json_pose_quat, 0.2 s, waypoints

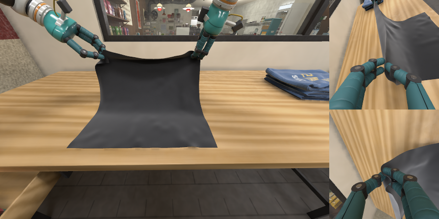R 657 -120 991, 49 19 -85, -87 11 -48, 0, tips 0 -4 146, 12 5 147, -12 5 149. L 641 232 992, 21 -71 -67, -90 13 -42, 0, tips 0 10 146, 12 -6 147, -12 -7 147. Base. Head 0 35. Camera 196 0 1058, 82 0 -57, 0 -100 0
{"right": {"position": [0.657, -0.120, 0.991], "rotation": [0.252, -0.660, 0.700, -0.103], "gripper": 0.000, "thumb": [0.000, -0.004, 0.146], "index": [0.012, 0.005, 0.147], "middle": [-0.012, 0.005, 0.149]}, "left": {"position": [0.641, 0.232, 0.992], "rotation": [0.137, 0.539, -0.738, 0.381], "gripper": 0.000, "thumb": [0.000, 0.010, 0.146], "index": [0.012, -0.006, 0.147], "middle": [-0.012, -0.007, 0.147]}, "base": [0.000, 0.000, 0.000], "head": [0.001, 0.612]}

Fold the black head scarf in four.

{"right": {"position": [0.652, -0.121, 0.989], "thumb": [0.000, 0.008, 0.141], "index": [0.012, -0.002, 0.144], "middle": [-0.012, -0.007, 0.143]}, "left": {"position": [0.638, 0.232, 0.991], "rotation": [0.138, 0.536, -0.742, 0.379], "thumb": [0.000, -0.002, 0.140], "index": [0.012, 0.003, 0.143], "middle": [-0.012, 0.002, 0.143]}, "head": [0.001, 0.610]}
